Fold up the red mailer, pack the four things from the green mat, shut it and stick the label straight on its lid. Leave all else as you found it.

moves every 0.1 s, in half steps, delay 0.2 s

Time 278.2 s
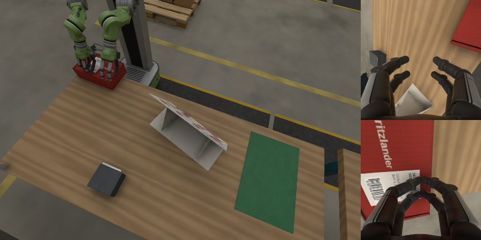C563 R372704433491598481462479410000t518496645i518509646m482507647r482495646e359654518 L417680401480587454509548587048t519532647i518468647m482468647r482532647e434651502

Rt500511495i500480491m500477489r500518491
R502516498
R502498500
R502474500
R502442500t500502498i500490494m500488493r500508495
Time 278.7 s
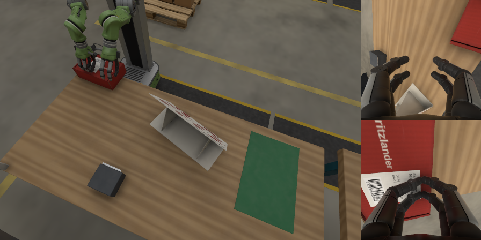C563 R372704433491598480462479410000t518498644i518508646m482507646r482497645e359655518 L417680401480586454509549587048t519532647i518468647m482468647r482532647e434651502

R503418504t500487501i500507499m500507498r500491500
R505404507t500479502i500519501m500520500r500478502e494458497
R505402507t500481502i500520502m500521501r500477502e495454493
R505436505t500486501e495470493
R504478500t500493500i500507500r500492500
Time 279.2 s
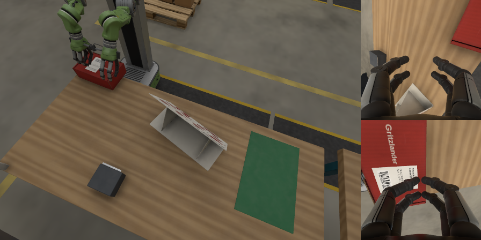C563 R372688434492598481462479410010t518486646i518512645m482511645r482489645e359647517 L417680401480586454509549587048t519532647i518468647m482468647r482532647e434651502

hold
hold
R523516539494500503500t500503500i500497500m500496500r500503500e490502503 L538500487500508500500e508504481
R545530578485500506500t500505500i500495500m500494500r500505500e497516540 L576500471500514500500e525502463
R556540600479500509500t500505500r500505500 L595500463500518500500
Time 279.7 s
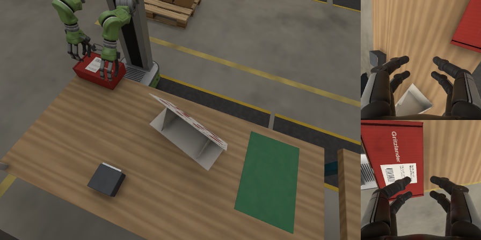C563 R372680434491598481462479410039t518472647i518527646m482528647r482472647e360643516 L417680401480587454509548587048t519532647i518468647m482468647r482532647e434650502

R556538602475500509500t500505500i500495500m500494500r500505500 L589502467500518500500
R554540599479500509500t500505500i500495500m500494500r500505500 L555502481500512500500
R551540593481500510500t500505500i500495500m500494500r500505500 L521502493
R548548588483500508500t500505500i500495500m500494500r500505500 L502504498498500500500
R544554582485500506500t500505500i500495500m500494500r500505500
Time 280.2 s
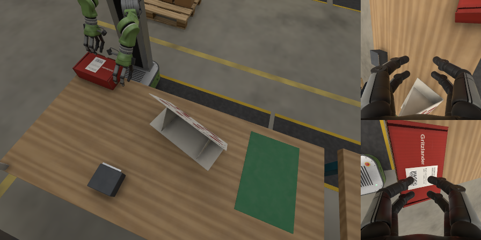C563 R385688457485592465464462415026t518479647i518521646m482520647r482478647e361656542 L435679393474587458521548585048t519532647i518468647m482468647r482532647e442648492

R533560556489500505500t500505500i500495500m500494500r500505500
R521566529t500505500i500495500m500494500r500505500
R511570511500500502500t500505500i500495500m500494500r500506500
R505572505t500505500i500495500m500494500r500506500
R504570502t500505500i500495500m500494500r500506500
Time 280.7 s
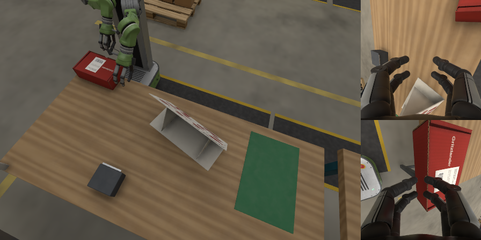C563 R394702473481587454466450420011t518487647i518514647m482511647r482486647e358665557 L435680393474586457521549585048t519532647i518468647m482468647r482532647e442648492

R502566502t500505500i500495500r500506500
R502554500t500504500i500495500r500505500 L502500502
R500540496t500502499i500498499m500496498r500504498
R499526488t500506497i500491496m500490495r500510495
R496516481t500507497i500491496r500510495
